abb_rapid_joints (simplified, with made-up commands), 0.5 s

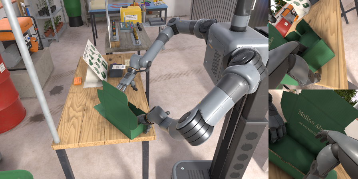R joints 53 72 -80 112 74 -22 6, 551 -151 953, 1 14 -99, 65 75 11, 96, tips 17 -30 112, 31 123 112, 6 124 114, -20 124 110. L joints 53 49 -103 104 -1 -30 75, 455 23 827, 6 0 -100, -67 74 -4, 35, tips 16 -23 124, 26 -76 125, 6 -74 125, -15 -72 121. Torso joints 773. Base. Camera 451 849 1655, 5 -83 -55, -100 -4 -3
T_ROB_R: MoveAbsJ [53.5,72.1,-79.6,111.8,74.4,-21.6,5.6], v10, fine, tool0;
T_ROB_R: g_MoveTo 96.0;
T_ROB_R: Set_thumb [17.3,-30.3,112.0];
T_ROB_R: Set_index [31.0,122.8,112.3];
T_ROB_R: Set_middle [5.6,124.1,113.8];
T_ROB_R: Set_ring [-19.7,123.6,110.2];
T_ROB_L: MoveAbsJ [52.6,48.5,-103.0,103.7,-0.7,-30.1,74.5], v10, fine, tool0;
T_ROB_L: g_MoveTo 34.8;
T_ROB_L: Set_thumb [16.4,-23.3,123.6];
T_ROB_L: Set_index [26.1,-75.6,125.0];
T_ROB_L: Set_middle [5.6,-73.6,124.6];
T_ROB_L: Set_ring [-14.8,-72.2,120.6];
Set_torso [772.5];
Set_base [0.0,0.0,0.0];

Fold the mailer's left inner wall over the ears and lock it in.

T_ROB_R: MoveAbsJ [53.5,72.1,-79.6,111.8,74.2,-21.6,5.7], v10, fine, tool0;
T_ROB_R: Set_thumb [17.4,-30.1,112.2];
T_ROB_R: Set_index [31.0,122.9,112.3];
T_ROB_R: Set_middle [5.6,123.8,113.9];
T_ROB_R: Set_ring [-20.1,123.5,110.2];
T_ROB_L: MoveAbsJ [53.8,50.1,-103.3,106.5,0.5,-31.1,74.0], v30, fine, tool0;
T_ROB_L: g_MoveTo 33.2;
T_ROB_L: Set_thumb [16.4,-23.1,123.6];
T_ROB_L: Set_index [26.1,-72.0,124.9];
T_ROB_L: Set_middle [5.6,-71.4,124.2];
T_ROB_L: Set_ring [-14.6,-72.0,120.6];
